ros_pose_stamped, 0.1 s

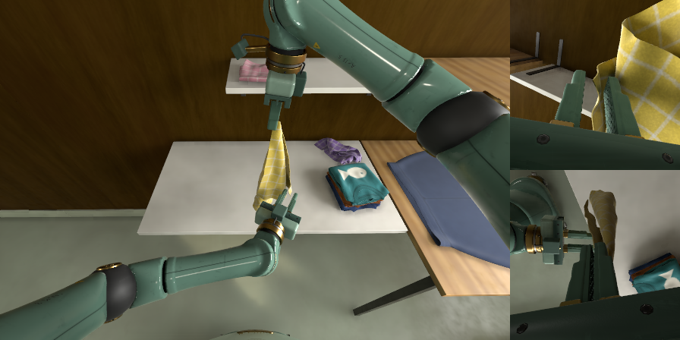R 503 -39 1179, 2 9 -100, 99 -15 0, 2. L 468 -101 947, 89 -45 -11, 45 89 2, 21. Base. Head 0 48. Camera 122 0 1444, 67 0 -74, 0 -100 0
right_pose: {position: {x: 0.5031, y: -0.0389, z: 1.1792}, orientation: {x: -0.757, y: -0.652, z: -0.035, w: 0.029}}
right_gripper: {position: 0.0018}
left_pose: {position: {x: 0.4684, y: -0.1013, z: 0.9471}, orientation: {x: 0.179, y: 0.723, z: -0.148, w: 0.651}}
left_gripper: {position: 0.0211}
base: {forward: 0.0000, left: 0.0000, turn_left: 0.000}
head: {pan: 0.002, tilt: 0.836}

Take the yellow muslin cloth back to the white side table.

right_pose: {position: {x: 0.5031, y: -0.0388, z: 1.1792}, orientation: {x: -0.756, y: -0.653, z: -0.035, w: 0.029}}
right_gripper: {position: 0.0000}
left_pose: {position: {x: 0.4738, y: -0.1044, z: 0.9468}, orientation: {x: 0.180, y: 0.723, z: -0.149, w: 0.650}}
base: {forward: -0.0002, left: 0.0002, turn_left: 0.000}
